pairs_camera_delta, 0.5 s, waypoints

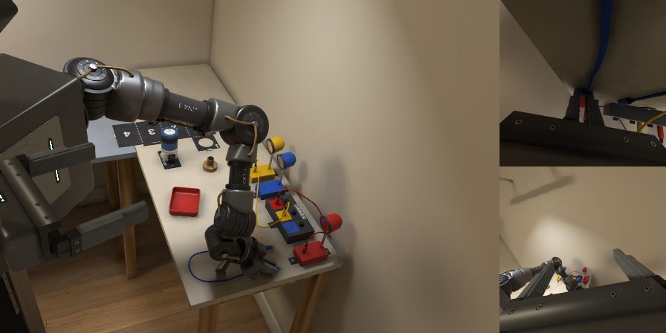R -156 16 493, 75 -29 60, 65 53 -55, 110. L 64 284 1258, 66 45 60, -23 -64 73, 11. Base. Camera 1022, 12 -76 -63

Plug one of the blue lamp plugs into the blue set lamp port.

R: position x=+1 y=+0 z=+0 | L: position x=-26 y=-91 z=-24 rotation rx=-7.4 ry=-6.3 rz=-7.3 grip=-11 | base forward=+0 left=+0 turn_left=+0.0
